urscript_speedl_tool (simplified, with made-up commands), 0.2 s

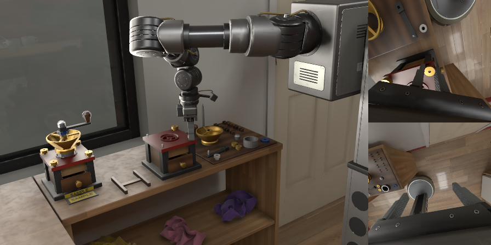R 532 307 1769, 0 100 0, 85 0 52, 110. L -2 547 1349, 0 100 0, 0 0 -100, 24. Base. Camera 674, -2 35 94, 100 5 0

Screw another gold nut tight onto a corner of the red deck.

right: speedl(in_tool([0.000, 0.000, 0.000, 0.00, 0.00, 0.00]), a=5)
right: rq_move(0)
left: speedl(in_tool([0.002, 0.000, 0.001, 0.00, 0.00, 0.65]), a=5)
left: rq_move(165)
set_base([0.000, 0.000, 0.00])
